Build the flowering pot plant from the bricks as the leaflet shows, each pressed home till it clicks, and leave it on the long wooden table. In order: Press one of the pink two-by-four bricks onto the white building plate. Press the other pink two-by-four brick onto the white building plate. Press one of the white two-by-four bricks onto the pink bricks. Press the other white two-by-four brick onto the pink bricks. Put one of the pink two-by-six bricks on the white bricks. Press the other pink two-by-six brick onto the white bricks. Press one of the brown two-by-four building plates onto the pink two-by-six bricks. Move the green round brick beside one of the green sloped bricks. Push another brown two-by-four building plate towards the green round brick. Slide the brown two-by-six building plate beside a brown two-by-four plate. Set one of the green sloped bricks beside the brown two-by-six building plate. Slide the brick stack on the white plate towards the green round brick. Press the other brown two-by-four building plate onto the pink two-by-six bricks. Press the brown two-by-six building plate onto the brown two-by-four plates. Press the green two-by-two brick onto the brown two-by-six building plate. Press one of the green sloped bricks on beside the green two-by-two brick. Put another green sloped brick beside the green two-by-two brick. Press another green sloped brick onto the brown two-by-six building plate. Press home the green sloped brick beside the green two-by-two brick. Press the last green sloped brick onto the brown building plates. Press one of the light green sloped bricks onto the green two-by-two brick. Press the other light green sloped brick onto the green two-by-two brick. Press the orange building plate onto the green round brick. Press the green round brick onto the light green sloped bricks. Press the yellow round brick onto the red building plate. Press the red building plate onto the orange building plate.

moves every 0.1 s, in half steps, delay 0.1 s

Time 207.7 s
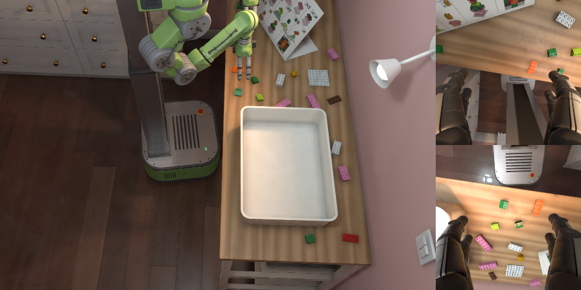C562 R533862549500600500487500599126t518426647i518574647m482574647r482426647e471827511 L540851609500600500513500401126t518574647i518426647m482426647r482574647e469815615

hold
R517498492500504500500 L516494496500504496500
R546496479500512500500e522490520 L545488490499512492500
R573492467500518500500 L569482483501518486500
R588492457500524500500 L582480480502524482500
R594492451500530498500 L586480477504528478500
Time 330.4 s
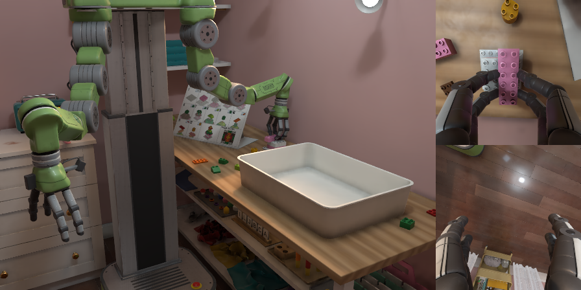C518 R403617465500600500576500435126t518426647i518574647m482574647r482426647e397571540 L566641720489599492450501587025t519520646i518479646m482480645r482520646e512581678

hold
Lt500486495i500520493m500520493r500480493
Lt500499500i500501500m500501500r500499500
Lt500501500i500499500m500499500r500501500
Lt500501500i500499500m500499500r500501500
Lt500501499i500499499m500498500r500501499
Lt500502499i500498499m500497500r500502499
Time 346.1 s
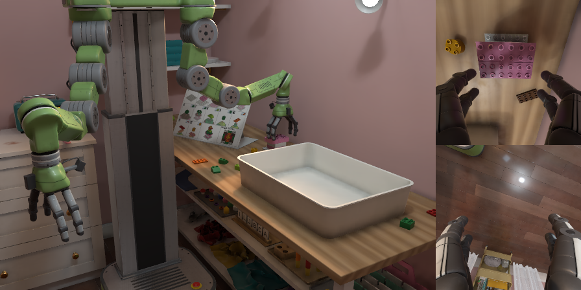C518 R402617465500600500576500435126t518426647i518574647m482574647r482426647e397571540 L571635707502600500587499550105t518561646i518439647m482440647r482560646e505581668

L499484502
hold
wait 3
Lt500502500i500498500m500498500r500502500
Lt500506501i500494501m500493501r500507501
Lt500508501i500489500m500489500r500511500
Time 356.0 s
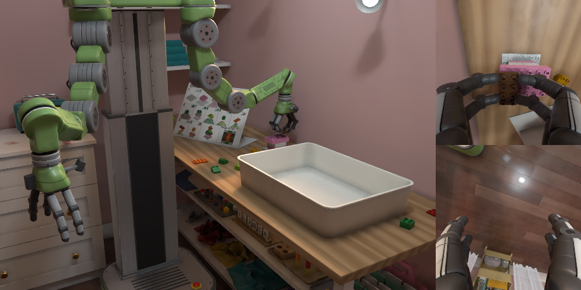C518 R403617465500600500576500435126t518426647i518574647m482574647r482426647e397571540 L574634716500600500413500450025t518521631i518479631m482479631r482518630e512588674

L499514502500502500500
L499514502
L499510502
L499506502
L497504501
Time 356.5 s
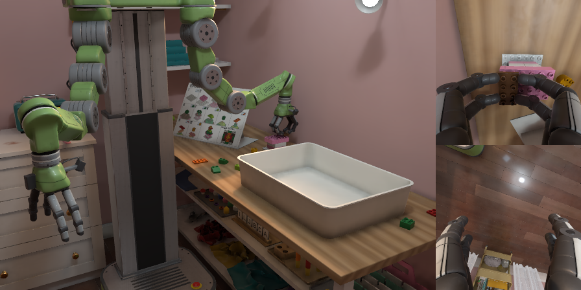C518 R403617465500600500576500435126t518426647i518574647m482574647r482426647e397571540 L574637717500600500413500451025t518521631i518479631m482479631r482518630e511588674

hold
hold
Lt500496499
hold
hold
L500500500
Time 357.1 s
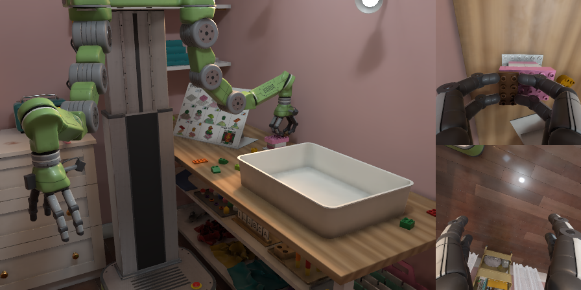C518 R403617465500600500576500435126t518426647i518574647m482574647r482426647e397571540 L574638717500600500413500451025t518521631i518480631m482480631r482518631e511589674

hold
L497502501500498500500
L497504501
L499504502
L499504502
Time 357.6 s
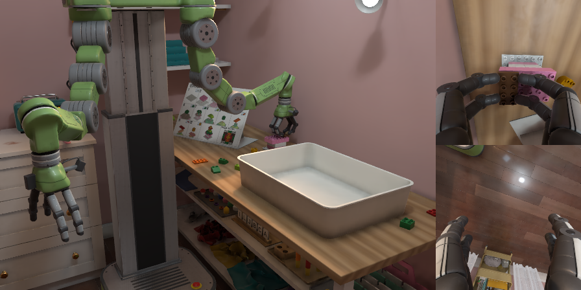C518 R403617465500600500576500435126t518426647i518574647m482574647r482426647e397571540 L574638716500600500413500450025t518521632i518480631m482480631r482518631e511589674

L499508502
L497512501
L497518501
L497526501
L497530501
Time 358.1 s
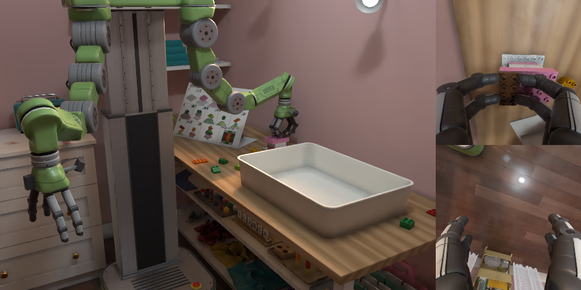C518 R402617465500600500576500435126t518426647i518574647m482574647r482426647e397571540 L574639716500600501413500450025t518521632i518480631m482480631r482518630e511589674

L497534501
L497532501t500494498m500507498
hold
L497522501
L497514501
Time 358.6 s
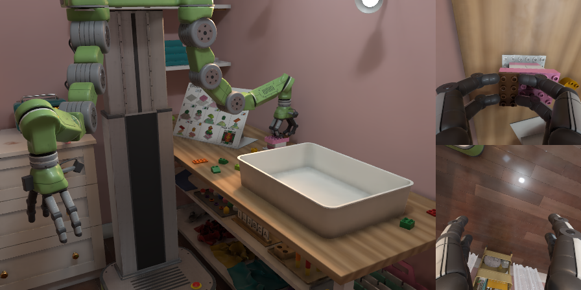C518 R402617465501600500576500435126t518426647i518574647m482574647r482426647e397571540 L574640716501600501413501450026t518521630i518479630m482480630r482518628e511589674

L497506501
L497500501499500502500
L497498501
hold
hold
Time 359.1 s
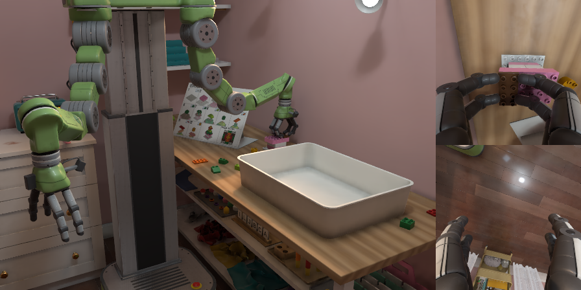C518 R403617465500600500576500435126t518426647i518574647m482574647r482426647e397571540 L574640716499600500413499450025t518520632i518479631m482479631r482518629e511589674

Lt500496498i500506498m500506498r500496499
Lt500499499i500502499m500502499r500499499
Lt500501500i500499500m500499500r500501500
Lt500502500
Lt500502500i500498500m500498500r500502500
Li500499500
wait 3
L499498502
hold
Lr500501501
L500498500r500502501
L500494500t500500499m500501500
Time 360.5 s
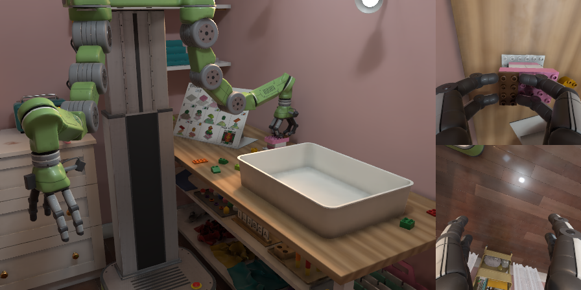C518 R403617465500600500576500435126t518426647i518574647m482574647r482426647e397571540 L574640716499600500413500450029t518523631i518478631m482477631r482520630e511589674

L497490501
L497488501
L498488504t500497500i500503500m500503500r500498501
L494492508t500491500i500509500m500509500r500492501
L490498513t500496500i500504499m500504499r500496500
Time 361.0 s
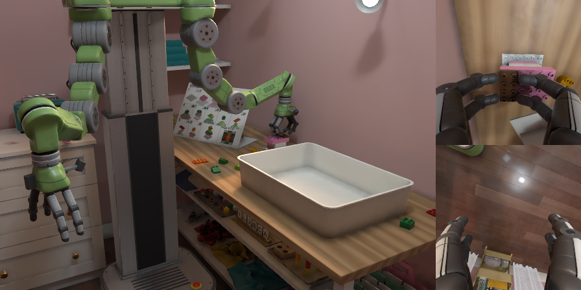C518 R403617465500600500576500435126t518426647i518574647m482574647r482426647e397571540 L574637717499600500413500450026t518521631i518479631m482480631r482521631e512588674

L491500516t500498499i500504498m500504498r500496498
L491500516500498500500t500501500i500502500m500502500r500497500
L493500510t500498500i500504500m500504500r500495500
Lt500497501i500504501m500504501
L499498502t500495500i500505500m500504500r500496500
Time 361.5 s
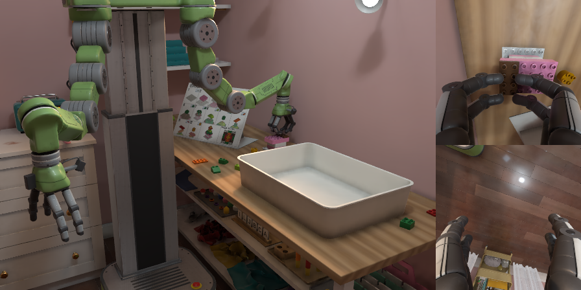C518 R403617465500600500576500435126t518426647i518574647m482574647r482426647e397571540 L572637720499600500414500449013t518515631i518487630m482487630r482513630e511588675

Lt500496500m500503500
Lt500500499i500501500m500501500r500499500
L497500501t500498499i500504498m500504498r500496498
L497504501499500497500t500501500i500501500m500501500r500499500
L499508502t500498499i500503498m500503498r500497498
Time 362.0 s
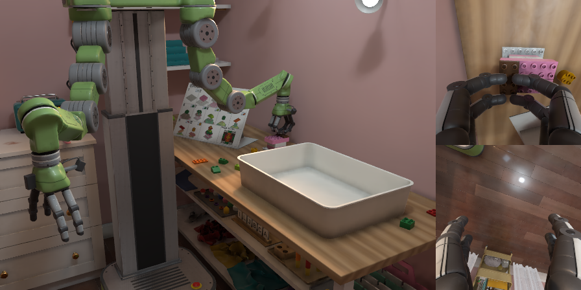C518 R403617465500600500576500435126t518426647i518574647m482574647r482426647e397571540 L572637720500600500414500449005t518512630i518491630m482491630r482509630e511588676

L499514502t500498501i500499501m500499501r500501501
L499516502500502500500t500498500i500501500m500502500r500498500
L497518501i500498502m500498502r500502502
L497524501t500500502
L497530501i500497502m500497502r500503502
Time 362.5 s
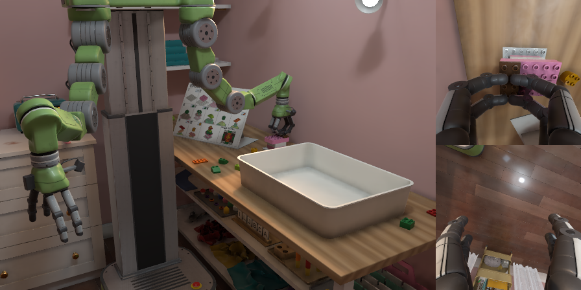C518 R402617465500600500576500435126t518426647i518574647m482574647r482426647e397571540 L572639720501600500413501450002t518509629i518492629m482492629r482508629e511589676

L498536499t500501503m500496503r500504503
hold
L496534498t500502504i500496503r500504504
L496526500i500496504m500495504r500505505
L496514498t500503505m500494504
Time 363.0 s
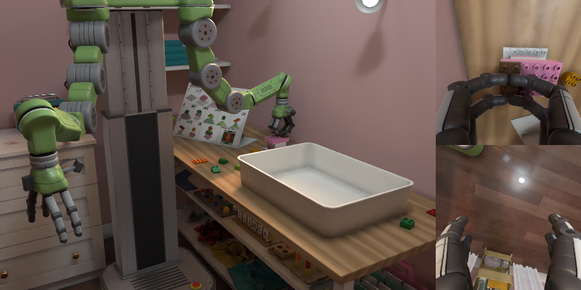C518 R402617465501600500576500435126t518426647i518574647m482574647r482426647e397571540 L572639720502600501413502450001t518508628i518492629m482492629r482508628e511589676

L498504499i500495504r500506505
L497496501t500504505i500495504m500495504r500506505
L496490500m500496503
L496484498m500498502
Lt500501500i500502499m500502499r500500499
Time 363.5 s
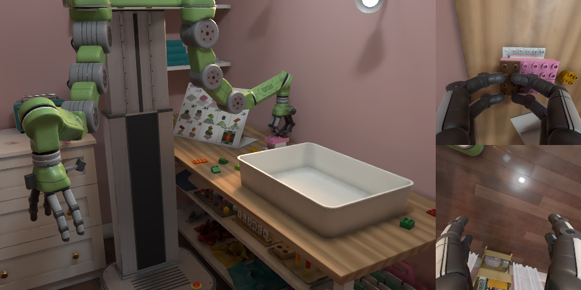C518 R403617465500600500576500435126t518426647i518574647m482574647r482426647e397571540 L572637720500600500413500450009t518512634i518487633m482486633r482513634e511589676

L497494501t500499497i500503497m500504497r500497497
Lt500498497
hold
R499500506500498500500t500503500i500497500m500497500r500503500 L500494500
R505500533499484502500t500508500i500492500m500492500r500508500 L502462496500502500500
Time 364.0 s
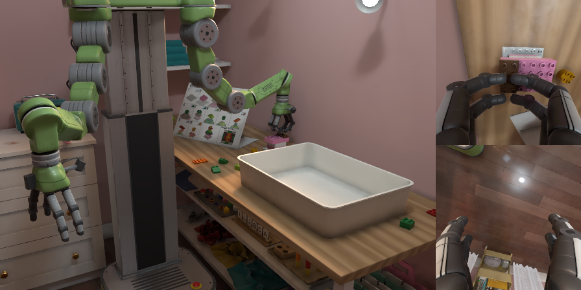C518 R403617465500600500576500435126t518426647i518574647m482574647r482426647e397571540 L572636720500600500413500450005t518510631i518489630m482490631r482511631e511588676

R509502561498466504500t500512500i500488500m500488500r500512500 L506430487500506500500r500499500
R512506580497452505500t500510500i500489500m500489500r500511500 L520422461500514500500
R515506588497444507500t500508500i500489500m500489500r500511500 L536432435500520500500
R516506589498438508500t500506500i500489500m500489500r500511500 L548452414499524502500
R514506585502436510500t500505500i500489500m500489500r500511500 L553470403497528501500
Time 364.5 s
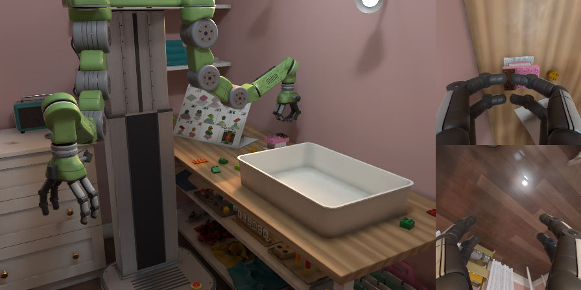C518 R406617483496600495595502468100t518441647i518557647m482557647r482443647e399582555 L578620710501600501408501460005t518510631i518489630m482490631r482510631e514583674

R513506581502434510500t500506500i500489500m500489500r500511500 L554484402497528501500
R514504579501432512500t500507500i500489500m500489500r500511500 L554490402498530499500
R512504578503432512500t500508500i500489500m500489500r500511500 L554496402500530500500
R512504578505432513500t500508500i500489500m500489500r500511500 L553498403500532500500
R511506578505430513500t500509500i500490500m500490500r500510500 L551498403498532499500
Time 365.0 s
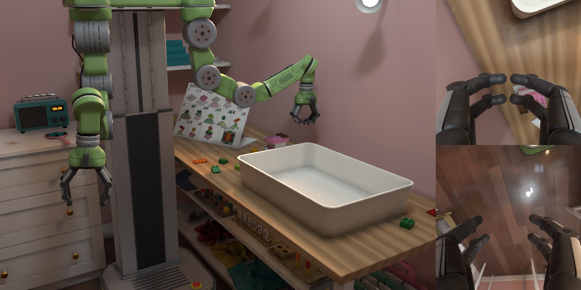C518 R410618504490599491595512528072t518452647i518540647m482540647r482460647e400588576 L593617683500600501401500487005t518510631i518489630m482490631r482510631e522580665

R511506578507430514500t500509500i500495500m500495500r500505500 L551496403498534499500
R510506575506432516500t500509500i500496500m500496500r500504500 L551498404499534497500
R508506574506432516500t500502499i500495499m500495499r500505499 L551496404499534497500
R507506576509432515500t500510498i500482496m500482496r500518496 L545498402498536499500
R507506576510432516500t500505500i500500499m500500499r500500499 L540496399499536497500
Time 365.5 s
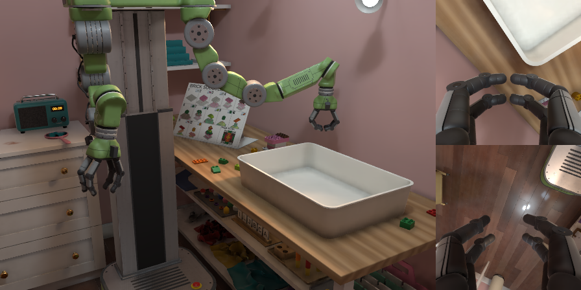C518 R413619524483598486556521580052t518463647i518530647m482530647r482469647e397588596 L607617656499600501402499518005t518510631i518489630m482490631r482510631e532577655

R507506576510434518500t500508500i500494499m500494499r500506499 L525496397499536497500
R506508578510434518500t500500501i500509502m500509502r500491502 L509496394499538497500
R504508579511436518500 L486496397499538497500
R500508581511438518500 L463498404498538499500
R499508583512438517500 L441498413498538499500
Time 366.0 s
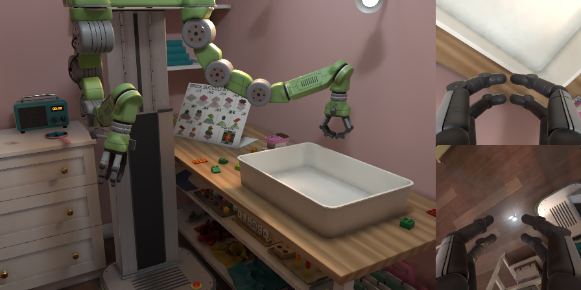C518 R415621545476595482496517598046t518469647i518530647m482530647r482470647e387585614 L610617628500600501414500551005t518510631i518489630m482490631r482510631e537573643

R496512586514440517500 L426498422498538499500
R496518586514446517500 L414498434500538500500
R496522582512452517500 L408498442500538500500
R496530562510466511500 L404498445499538502500
R496534542508480506500 L403500447499538502500
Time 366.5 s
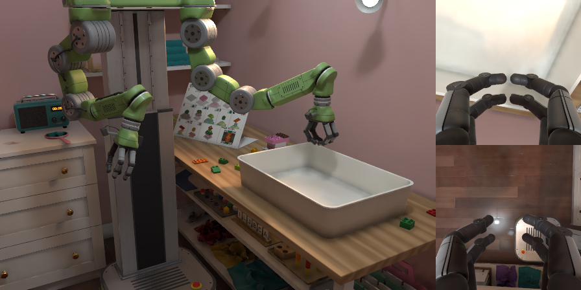C518 R415626568470593478444502583047t518469647i518532647m482532647r482468647e367579620 L586616608501600500440501580005t518510631i518489630m482490631r482510631e519580636

R497524521504492502500 L403500447499536502500
L403500449501536503500
L404500449501538503500
L404500449499538502500
L403500449499536502500
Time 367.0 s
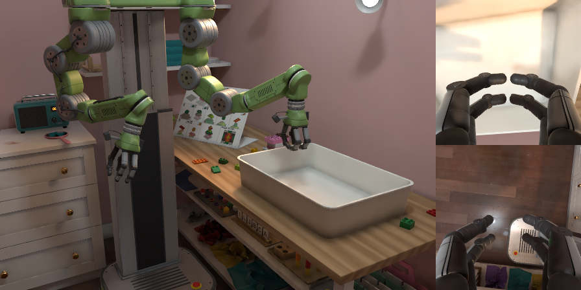C518 R414629570470593478441500581047t518469647i518532647m482532647r482468647e365580620 L563616595501600500468500595005t518510631i518489630m482490631r482510631e505582636

L403500449501536503500
R499500502 L401500452501536503500
L397500457499534502500
L393500470499534502500
L391500488499532502500
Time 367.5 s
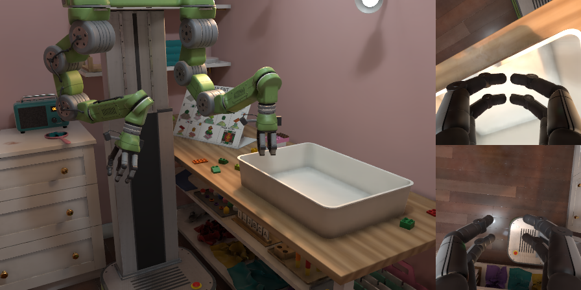C518 R414629571470593478441500581047t518469647i518532647m482532647r482468647e365580620 L536616582501600500501500600005t518510631i518489630m482490631r482510631e492582638

L393500513499532502500
L398500539499532502500
L411500565501530503500
L424502584501528503500
L436506596501528503500
